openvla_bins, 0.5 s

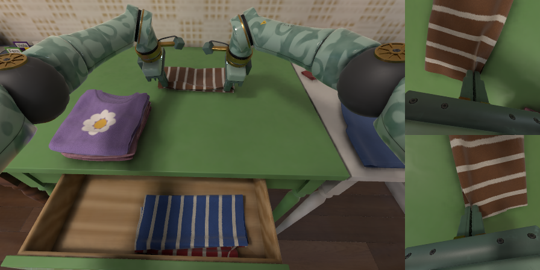R 83 -163 631, -10 39 91, 2 -92 40, 2. L -130 -181 642, 12 39 91, 1 92 -39, 2. Base. Head 0 50. Camera 1198, 0 -64 -77

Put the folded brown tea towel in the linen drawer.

128 112 117 134 128 128 0 128 115 115 134 128 128 4 128 128 128 128 128
